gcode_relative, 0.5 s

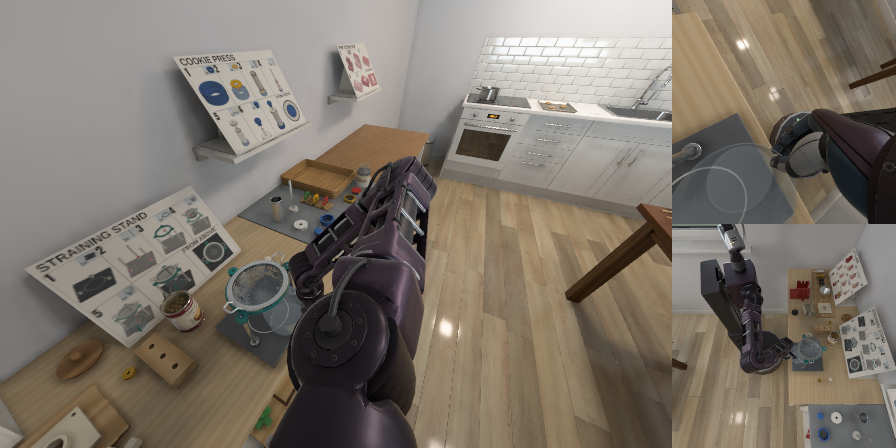R 215 -376 892, 56 5 -83, -83 -7 -56, 1, tips 13 31 105, 20 45 105, 6 44 105, -8 35 48, -18 34 44. Base. Head -77 40. Camera 68 -86 1474, 17 -74 -65, -98 -22 0

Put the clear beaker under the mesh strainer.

G91 G1 X32.1 Y-7.7 Z-3.1 A0.0 B0.0 C0.0 S0.0
